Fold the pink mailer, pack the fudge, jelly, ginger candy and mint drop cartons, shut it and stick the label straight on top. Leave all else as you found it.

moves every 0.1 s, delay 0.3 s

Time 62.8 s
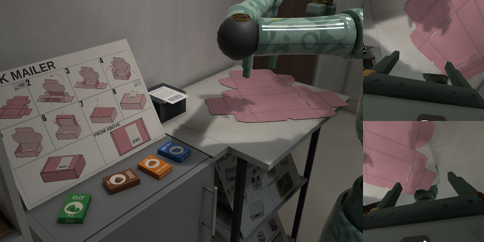C529 R616588551500600500577501563110e680529587 L558597499500600500578500563110e530551432

hold
B495501503
B483503511
L501499498 B468506520
R502497495 B456508528
R502498496 B448509533
B447509534
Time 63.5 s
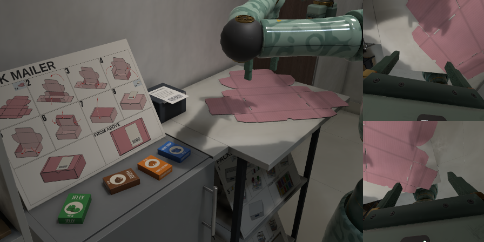C529 R616589546500600499576501565110e679529585 L560597493500600500576500565110e532551428

B452508531
B463506524
B479504514
hold
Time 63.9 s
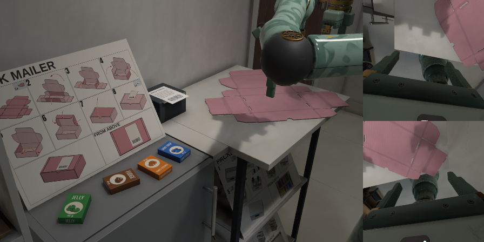C529 R620588521500600500569500572110e679529567 L569597463500600500570500572110e546551398

hold
hold
hold
hold
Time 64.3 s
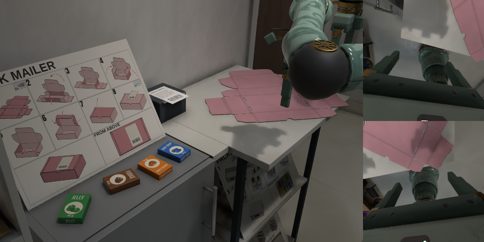C529 R622588513500600500567500574110e679529559 L572597453500600501567500574110e554551383

hold
L500500500
hold
hold
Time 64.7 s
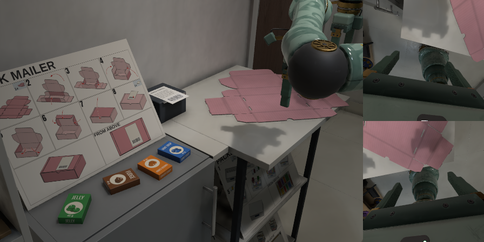C529 R622588513500600500567501574110e679529559 L572597453500600500567500574110e554551383

hold
L501500502501500499500
L503501504501499498500
L504502506502499497500
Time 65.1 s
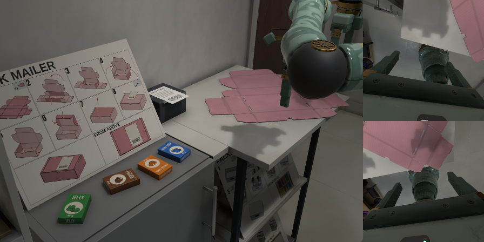C529 R622588513500600500567501574110e679529559 L572597453500600500567500574110e554551383

L506502509504498496500e500501502
L508502513505497494500e500500503
L510502516506496492500e500502505
L512502519507495490500e499504503
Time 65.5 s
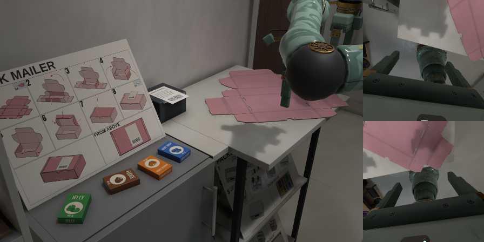C529 R622588513500600500567501574110e679529559 L573597455503600503566496575110e554552384

L514502522508494488500e499505504
L516500525509493486500e500505506
L518498528509491484500e499505504
L519496531510488482500e499506504
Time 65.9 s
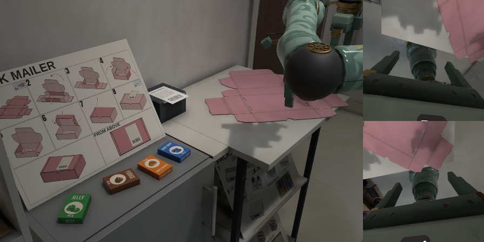C529 R622589513500600500567501574110e679529559 L578599463515598512560481578110e553553386

L519493535511486480500e500508506
L518488538511484477500e500509506
L516484541511482474500e500509506
L512481543511479472500e500510506
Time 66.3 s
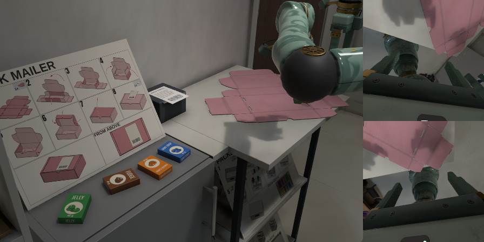C529 R622588513500600500567501574110e679529559 L585598475535589528540458581110e553555388

L506477546510476469500e500510506
L498474547509473466500e501512507
L489471548508471464500e501513507
L480470547507469460500e502515508
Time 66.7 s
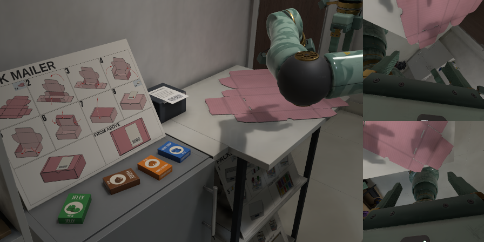C529 R622588513500600500567501574110e679529559 L591591493554566553498439579110e553558392

L470471545504467454500e502516508
L460473542502465447500e503516509
L453478536499465440500
L450485530497467433500
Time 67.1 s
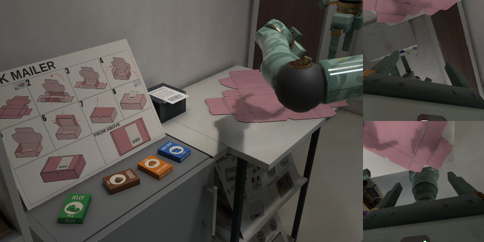C529 R622588513500600500567501574110e679529559 L585579513551529581435452559110e553563396

L451494523497471427500
L455505517497475423500
L462514512498478422500
L468522508498479422500e508522511
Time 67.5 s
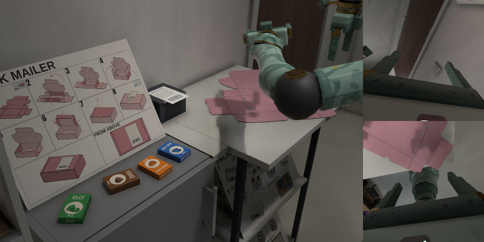C529 R622588513500600500567501574110e679528559 L566571528518499598407533517110e554570400

L472531505499480423500e508520511
L475540502499478424500e509519511
L478548498496476427500e510518512
L482551493492474435500e509514513
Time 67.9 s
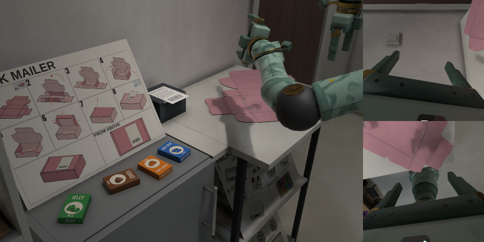C529 R622588513500600500567501574110e679529559 L550578533485502599490599496110e557579405

L484552488488473445500e506509514
L487548483484474456500e504503515
L489541479480478467500e502498515
L491531476478483476500e500493516
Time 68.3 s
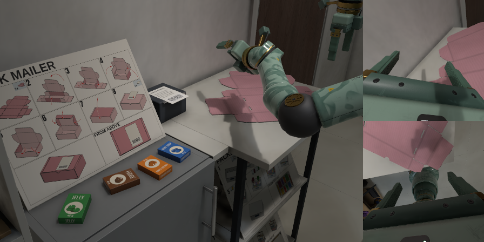C529 R622588513500600500567501574110e679529559 L541599531468535588580560505110e561586410

L493524474476488482500e498491515
L496516473477492486500e498489515
L498510473478494489500e498489514
L499504474479497491500e499488514
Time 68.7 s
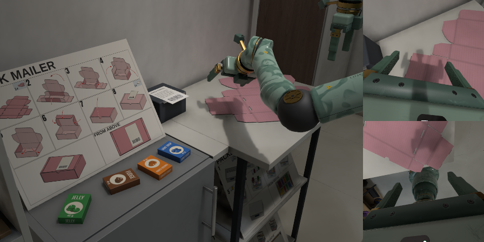C529 R622588513500600500567501574110e679529559 L536616522469572563595522521110e562586415

L501501475480499491500e499489513
L501497477483500492500e499489512
L502495479485501494500e499490511
L502493481486502495500e499490510
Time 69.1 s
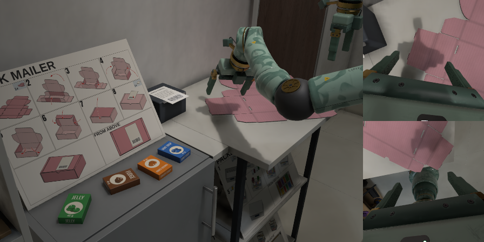C529 R622588513500600500567501574110e679529559 L536620512478590538596514523110e561582421

L502492483487503495500e499490510
L501492486489503496500e500492508
L500492488491503497500e500493507
L501493490493503497500e500494505
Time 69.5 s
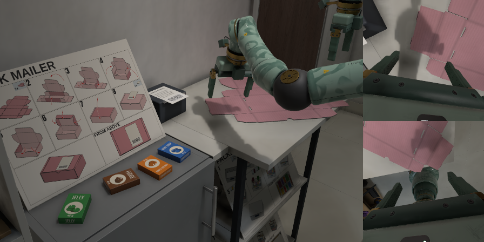C529 R622588513500600500567501574110e679529559 L537618502490598515598508519110e561578425

L501494492495503497500e500495504
L500495494496502498500e500496503
L500496496497501499500e500497503
L500498498498501500500
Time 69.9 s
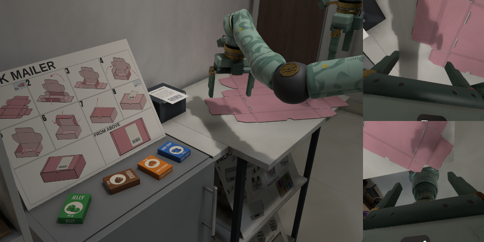C529 R622588513500600500567501574110e679529559 L537615498495600503599504514110e561576428

hold
L501499499
hold
hold
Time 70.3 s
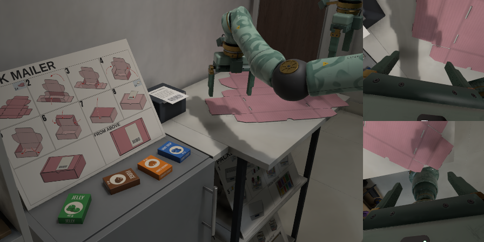C529 R622588513500600500567501574110e679529559 L537614496497600500599503512110e561574429

hold
hold
hold
hold
L501499499
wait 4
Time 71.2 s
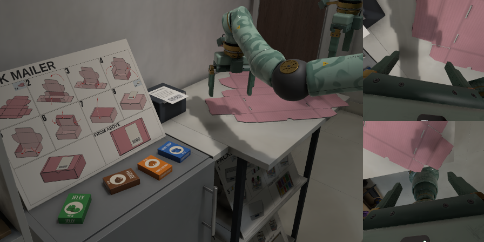C529 R622588513500600500567501574110e679529559 L537614496496600500599504512110e561574428

R501500498499500500500
R501501495497501499500
R502502491494501499500e500504501
R502502486491502499500e501505502
R504502482488503498500e502507503
R504502479485503497500e502511504
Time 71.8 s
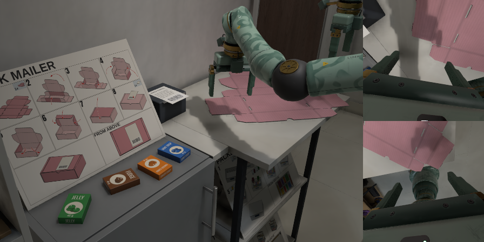C529 R622589512500600498567502574110e679529559 L537614496496600500599504512110e561574428

R503500476482504497500e502513504
R503498472479506496500e503516505
R502495470477507495500e503517505
R500491468475509495500e504518505
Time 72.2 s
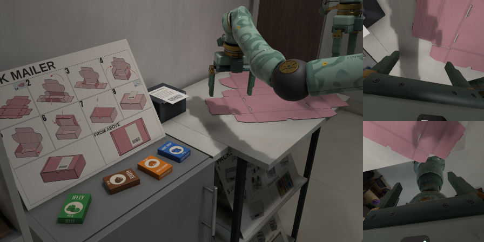C529 R623590505503598481570512570110e679532560 L537614496496600500599504512110e561574428

R497487467472511495500e505520505
R495481469470513493500e506522505 L500499500
R491475472468515492500e507524505
R486470476467518491500e509525505
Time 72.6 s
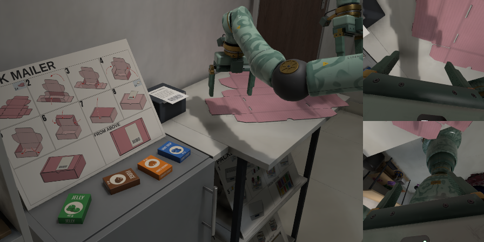C529 R623588493505587450578528556110e680539562 L537614496496600500599504512110e561574428

R480467483465520489500e509527504
R475464492464522487500e511527504
R469464503463524486500e513528503
R464467515463526483500e514529502
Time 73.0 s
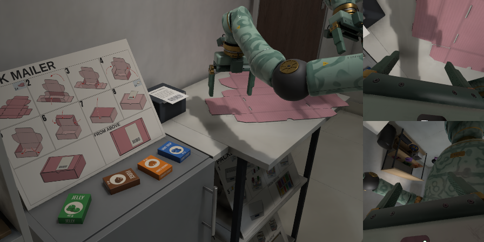C529 R619578481499556417590536523110e683548564 L537614496496600500599504512110e561574428

R459473526463528480500e514528501
R452483533463530476500e510527499
R444495533466530472500e501524496
R441509524471528469500e489520492
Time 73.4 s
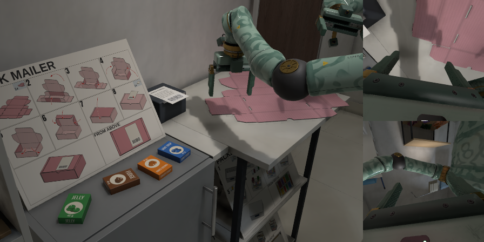C529 R607564482474510404596515476110e687559565 L537614496496600500599504512110e561574428

R443520511476525469500e479515489
R448528502480523469500
R455535497483521468500
R462541495484520468500
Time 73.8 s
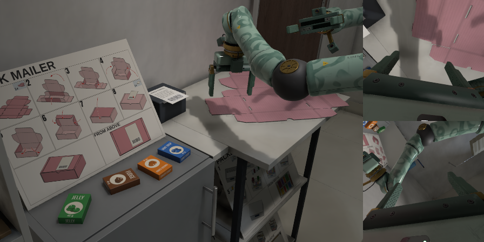C529 R584561495436486425573460445110e687568564 L537614496496600500599504512110e561574428

R470546494486521468500
R479549493487521467500
R487549492488521467500
R496548494489520468500
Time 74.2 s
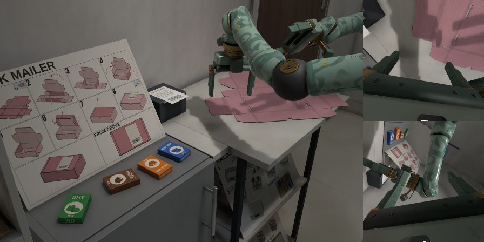C529 R564575495414505449528421446110e676571558 L537614496496600500599504512110e561574429

R504546495488520467500e480506483
R512540496487518466500e484508484
R519534495487515467500e488509486
R524528497487514468500e491507488
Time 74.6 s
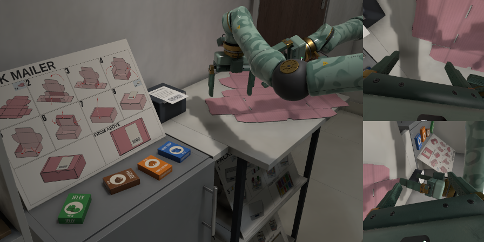C529 R558596492413539472473412462110e665574550 L537614496496600500599504512110e561574429

R526524503488515468500e492504490
R524518514491518469500e493498494
R523513525494521471500e494494497
R520508534497523475500e495491500
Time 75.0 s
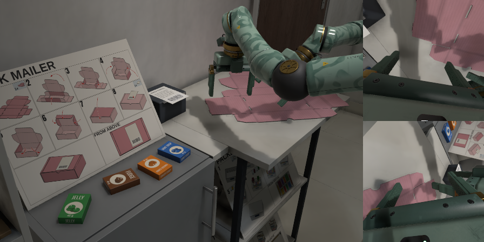C529 R566612490434573479428432490110e661578544 L537614496496600500599504512110e561574428

R518503538500524478500e496489501
R517499538501523480500e496489502
R516496535502521483500e497489502
R514495532503519486500e498490502
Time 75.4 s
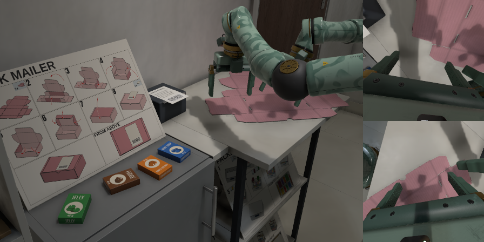C529 R574618497461590483408463517110e658577543 L537614496496600500599504512110e561574428

R513494528503517488500e498490501
R512493524503515490500e498492501
R510493520503512492500e498493501
R508495515502509494500e498495501
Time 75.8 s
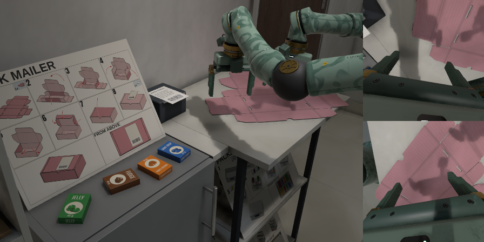C529 R582617514485599494413490549110e658573544 L537614496496600500599504512110e561574428

R506495511502507495500e498495500
R504496507502505497500e498496500
R502498504
hold
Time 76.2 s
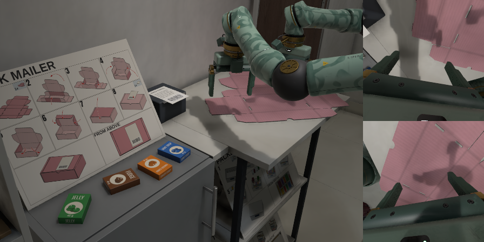C529 R587615522497600499423499564110e657570545 L537614496496600500599504512110e561574428

hold
hold
hold
hold
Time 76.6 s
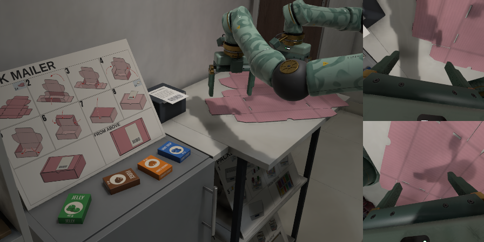C529 R588614524500600500426500567110e657569545 L537614496496600500599504512110e561574428

R501499499
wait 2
R501516499500500499460 L501514499500500500460
R501532498500501499460 L501528499500500500460
R501540498499501500460 L502536500500500500460
R501537499 L502533500500500500460
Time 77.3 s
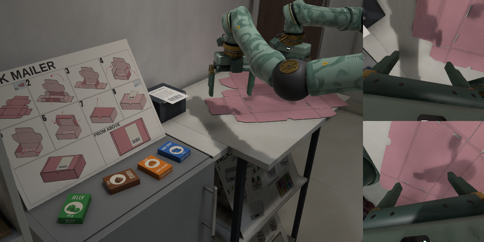C529 R588614524500600500426499567110e657569545 L537614496496600500599504512110e561574428

R501528499500500500500 L503528500500500500460
R500517499501500500460 L504522500501500500469
R500510500500500500460 L504516500
R501506500500500501460 L504511500
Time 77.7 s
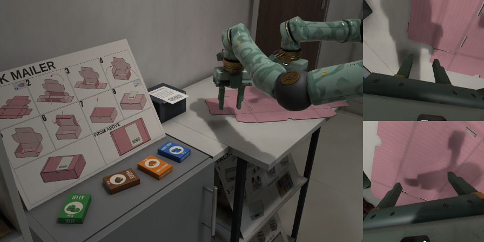C529 R588629524501600499426501568099e658578542 L538628496497600499599503512031e563581428

R502504499500500500470 L506505500
R502504499 L509501498500498500500
L516502487500491500500
L524502475500484500500
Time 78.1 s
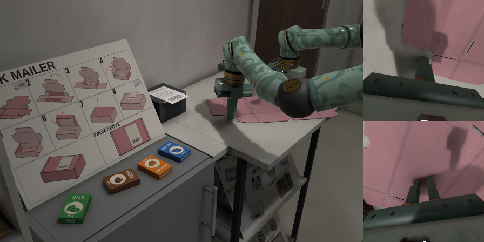C529 R588634524500600500426500568018e659581541 L539635496497600500599503512000e565585428

L530502470499482499500
R500500499500500500510 L493500507500505500500
R500500500500500500505
R499500502
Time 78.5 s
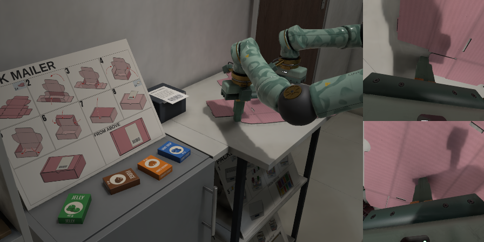C529 R588634524501600499426501568000e658581541 L545635492496600500597504524000e564587421

hold
hold
hold
hold
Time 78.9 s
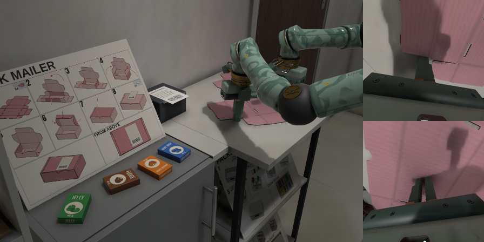C529 R588634524501600499426501567010e658580541 L543635493496600500598504519000e564587423

hold
R500501500500500501510 L507500492499496500500
R500503501 L514501485499491499500
L522501479499487499500
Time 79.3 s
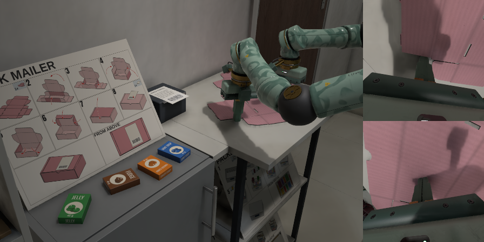C529 R588634524501600499426501568000e658581541 L543635493496600500598504519000e564587423

R500503500501500500500 L527501476500484499500
L529501477500483499500
L531501479499483499500
L532501482499484499500
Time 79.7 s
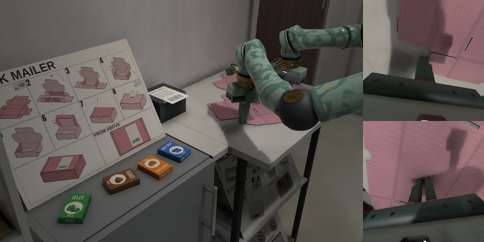C529 R588634524500600499426500568010e659581541 L549635488496600499595504531000e563588417

L531501484499484498500
L530501486499485498500
L529501489500486498500
L528502492500487499500
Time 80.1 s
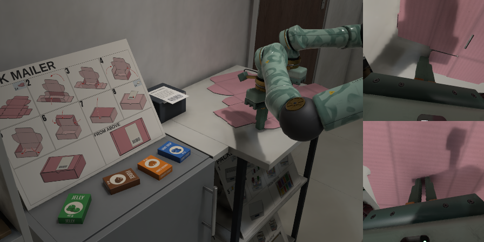C529 R588634524500600500426500567011e659581541 L559635480495600499586505551000e561588408

R500502500 L526501493499489499500e501502499
R500495500 L517498494499493498500
R500488501500500500517 L503493499
R496483508 L482485512
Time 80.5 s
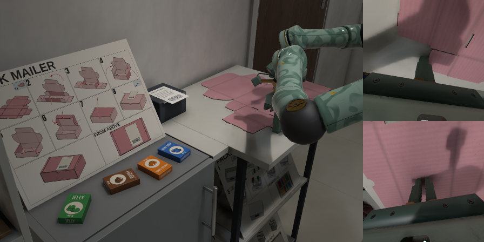C529 R588634524500600500426500567011e659581541 L572635474496600498571504570000e561587404

R494483515500500500540 L466479526
R493485519500500500528 L460476534
R492485519500500500530 L460477535e500487532
R492485519 L459476535e502487535
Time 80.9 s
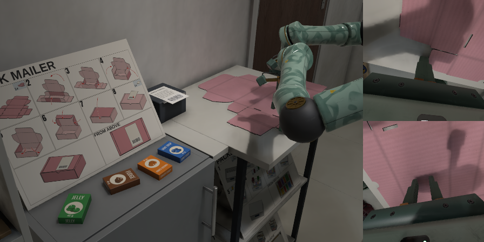C529 R587630525500600500426500567028e658578542 L573632475498600497567504574000e560585405

R493485519501500501527 L459476534e504485537
R493485519 L458476534
R493486518 L461478532
R496491511500500500500 L476485520
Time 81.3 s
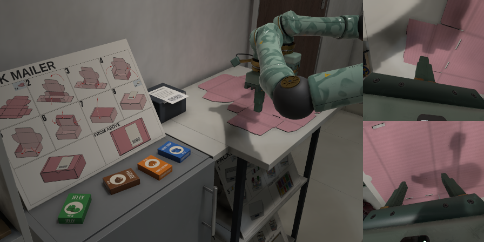C529 R584624533500600500426501567083e656573542 L556623489499600497567503574000e559579419

L492494508
L499499501
hold
R500503501 L500502500
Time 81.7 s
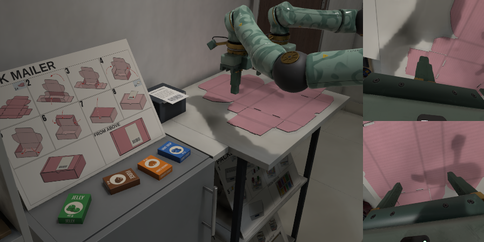C529 R581619540500600500426500567110e654570542 L541614501499600496567503574000e562571434

R497519505500501500500 L498513502500501501500
R495535508500502500500 L496526504
R496536506 L495533506500501500500
R498527502 L496532507501501500500
